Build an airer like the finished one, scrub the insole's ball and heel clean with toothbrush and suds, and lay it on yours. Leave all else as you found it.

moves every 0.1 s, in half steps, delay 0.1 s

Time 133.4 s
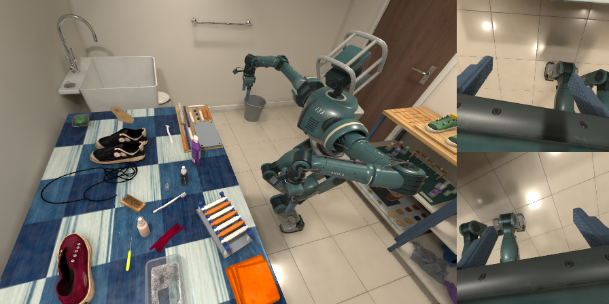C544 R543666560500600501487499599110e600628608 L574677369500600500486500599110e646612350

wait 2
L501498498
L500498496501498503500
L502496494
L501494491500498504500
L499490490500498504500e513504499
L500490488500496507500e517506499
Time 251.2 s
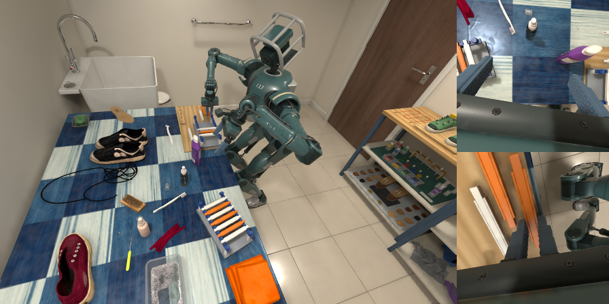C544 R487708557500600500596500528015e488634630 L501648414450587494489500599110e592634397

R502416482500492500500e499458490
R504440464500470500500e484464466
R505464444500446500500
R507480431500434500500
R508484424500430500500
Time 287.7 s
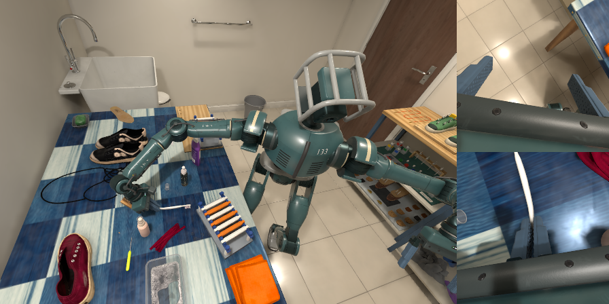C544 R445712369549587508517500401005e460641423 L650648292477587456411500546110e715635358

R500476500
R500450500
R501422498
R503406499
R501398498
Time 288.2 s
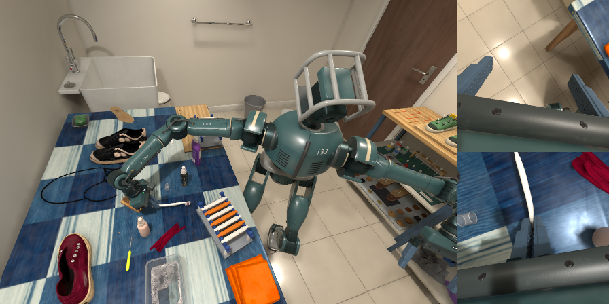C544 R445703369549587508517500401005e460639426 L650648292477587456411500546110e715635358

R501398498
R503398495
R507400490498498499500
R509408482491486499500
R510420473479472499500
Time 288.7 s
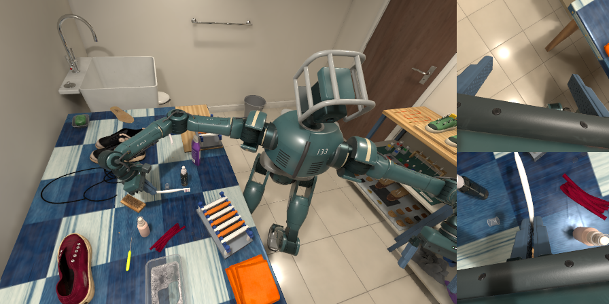C544 R445676368549587508517499402005e460633428 L650648292477587456411500546110e715635358

R517446463469458499500e503478481
R519470455461448501500
R523488450457444501500
R525496447457444501500
R525502447458444502500
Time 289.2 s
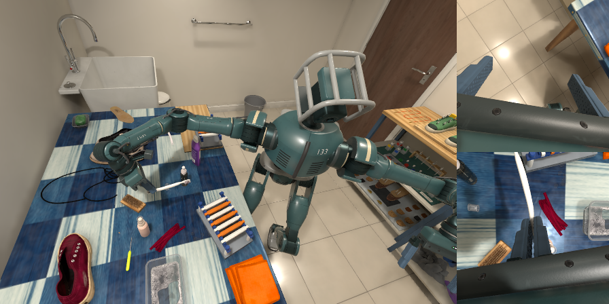C544 R450663359547588502552474419005e460629423 L650648292477587456411500546110e715635358

R525500447457444503500
R525500450456444505500
R525500450458444506500
R527500451457444508500
R527500451457446508500
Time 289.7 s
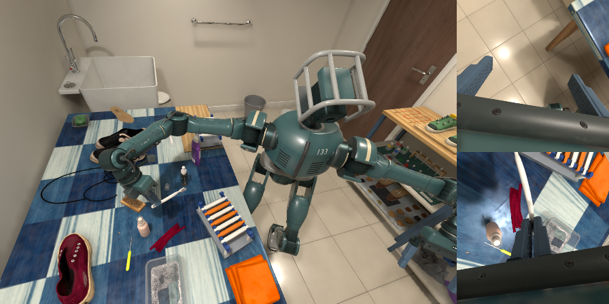C544 R456663345546589492583454469005e461630418 L650648292477587456411500546110e715635358

R526500452457446508500
R524498451456446510500
R526500452456446512500e502502489
R528498454456446512500e503496488
R528498454456446512500e503502485
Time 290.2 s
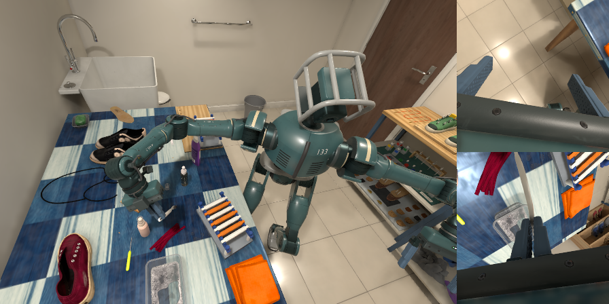C544 R463663333545587480587461530005e461631415 L650648292477587456411500546110e715635358

R525498454455446514500
R525500457456448517500
R528498456455448518500
R528496456455448518500
R527496458455450518500
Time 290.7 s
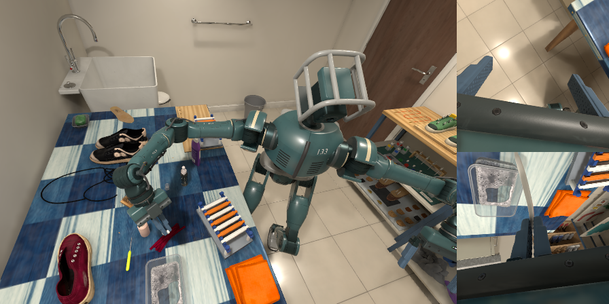C544 R471663321546583468564494577005e462632411 L650648292477587456411500546110e715635358

R527494458454452520500
R527492458453452522500
R525492461452452523500
R523496465454454523500
R520510470461464520500
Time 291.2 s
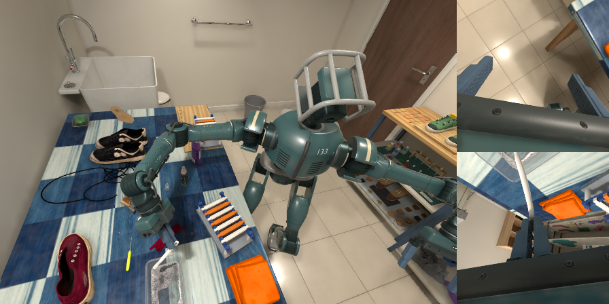C544 R478661310549575456522538590005e462635408 L650648292477587456411500546110e715635358

R519524474471474515500
R511522486486486507500
R503508495494494501500
hold
R500500500500500500500
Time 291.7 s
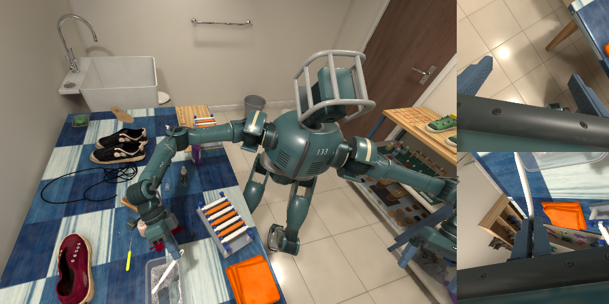C544 R481665305551570450499558581005e463639407 L650648292477587456411500546110e715635358

R502506501
R506530509502498501500
R511558516e494512520
R509566513500498500500
R504560505
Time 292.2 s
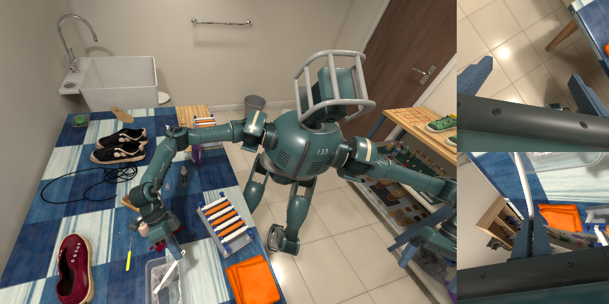C544 R483671306551571451498558582005e462640408 L650649292477587456411500546110e715635358

R500554500
R499552502
R496540509
R496526514
R500512496
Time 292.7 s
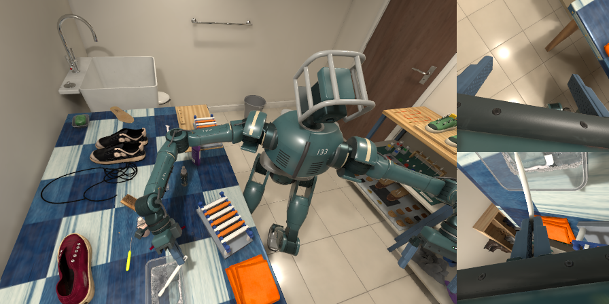C544 R483685308551571451498558582005e462645410 L650648292477587456411500546110e715635358

R507504474
R504500491
R496498521
R496500509
R507500478
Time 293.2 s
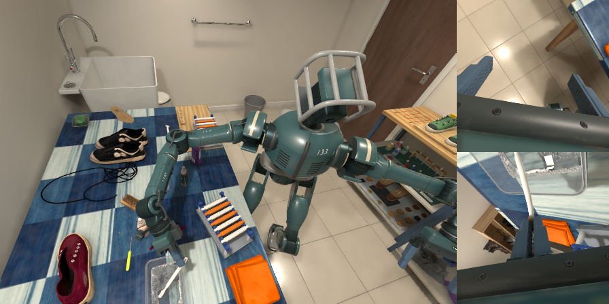C544 R483686308551571451498558582005e462645410 L650649292477587456411500546110e715635358

R506496480
R498488506
R495470516
R498454506
R501444498
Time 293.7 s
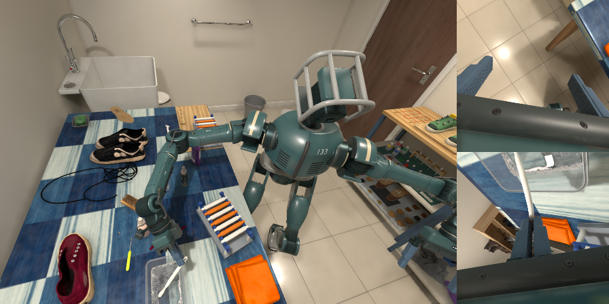C544 R483683307551570451498558582005e462645410 L650648292477587456411500546110e715635358

R501444498
R500442500e499476497
R500446500e499474497
R500466500
hold
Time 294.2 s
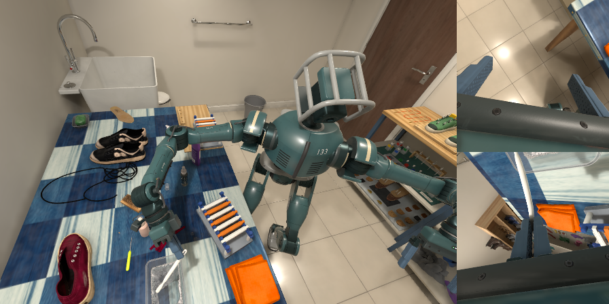C544 R483669307551571451498558582005e462639409 L650648292477587456411500546110e715635358

hold
R526472507499490494500 L500502522507490500472
R554444516498478489500 L501506546517480499500
R584436525495466485500 L499522571524472496500
R598446532494460480500 L497540586528466494500
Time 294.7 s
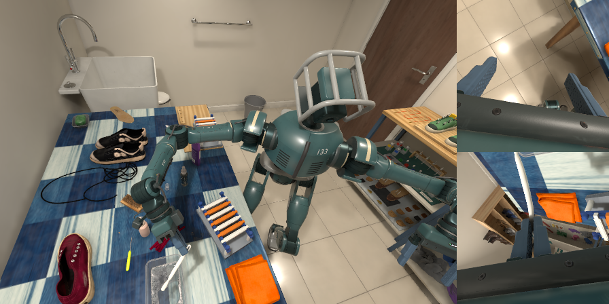C544 R488662309557568455494558581005e462638408 L650649297480589459408498540095e715635358

R602448542494456477500 L499548594527460491500
R598444547494454477500 L503542588522462488500
R595442552492454478500 L503526554513476491500
R592440557492452478500 L501510520507490497500
R584438561491452477500e506498480
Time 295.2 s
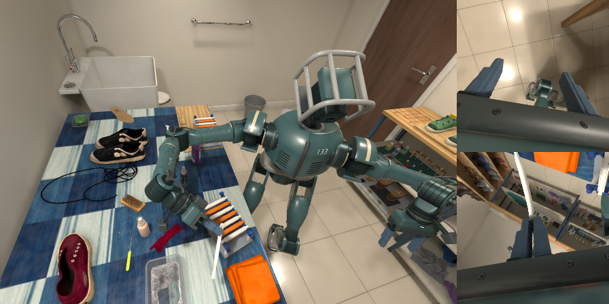C544 R513647320582554478476566571005e463639405 L650658317497596473401500511082e715635359

R582438565491452477500e507496478
R577436569489450476500
R574436574488448478500
R567438577486448477500
R563438579486448477500
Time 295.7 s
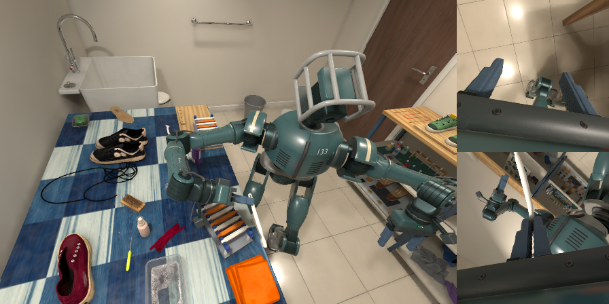C544 R534631337592536514462578551005e466639399 L650659317497597475401500510082e715635359

R554444575488450478500e517502466
R543452566488456482500e517494466
R524470540491472487500
R507490514
hold
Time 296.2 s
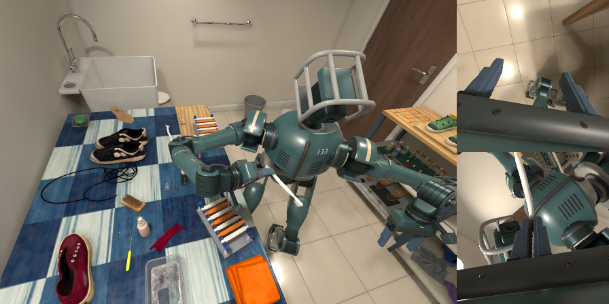C544 R547618355585524546461588526005e470639390 L651659317497597475401500510082e715635359

hold
hold
B498498494
R500500500 B493494483
B487489470
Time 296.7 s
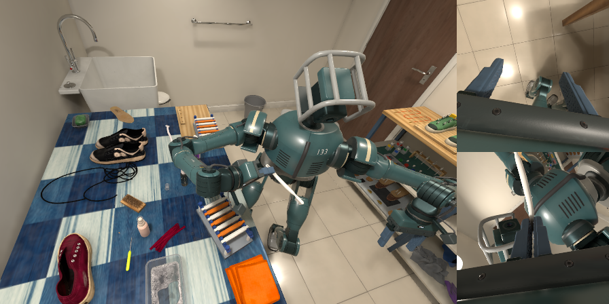C544 R546618355585523546461588526005e469639391 L650659317497597475401500511082e715635359

B482485458
B478482447
R500500500 B474480437
B470477430
B468475425
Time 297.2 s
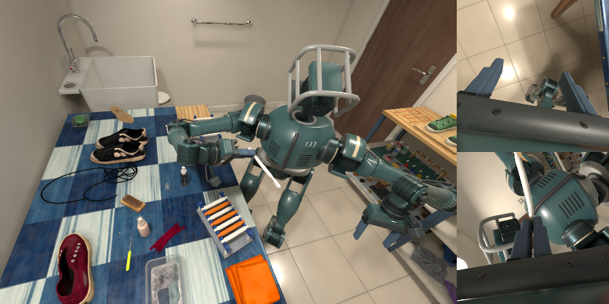C544 R532618376592523532466588532005e462639423 L628659322493597475404500527082e699635352

B466474421
B466474419
B466475420
B467475423
B469476427
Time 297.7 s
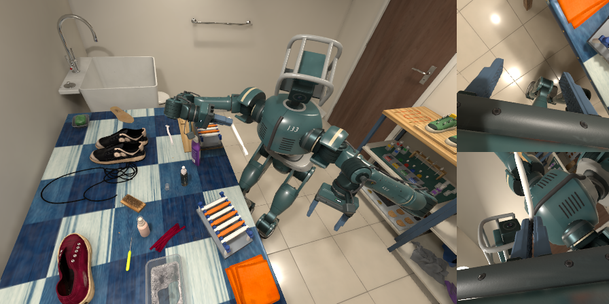C544 R515618417597523505477589540005e461639482 L592659338487597478415500553082e668635347

B472478434
B476481443
B480485452
B485488463
B490492476
